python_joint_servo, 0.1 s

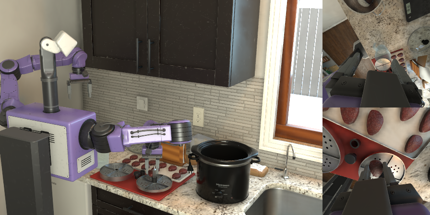R joints 110 69 56 123 -67 -87 50, 414 -269 977, 0 0 -100, 47 -88 0, 38. L joints 142 41 60 93 87 119 -126, 481 202 1276, 0 0 -100, 77 -64 0, 94. Torso joints 839. Base. Camera -1100 -1089 1780, 86 44 -27, 46 -89 1
right.servo_j([1.914, 1.197, 0.985, 2.151, -1.165, -1.522, 0.880])
right.gripper.move(0.038)
left.servo_j([2.477, 0.710, 1.052, 1.626, 1.522, 2.071, -2.198])
left.gripper.move(0.094)
torso.move(0.839)
base.move(0.000, 0.000, 0.000)

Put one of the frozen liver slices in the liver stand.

right.servo_j([1.906, 1.198, 0.993, 2.148, -1.164, -1.526, 0.854])
right.gripper.move(0.033)
left.servo_j([2.479, 0.708, 1.052, 1.622, 1.522, 2.074, -2.202])
torso.move(0.838)
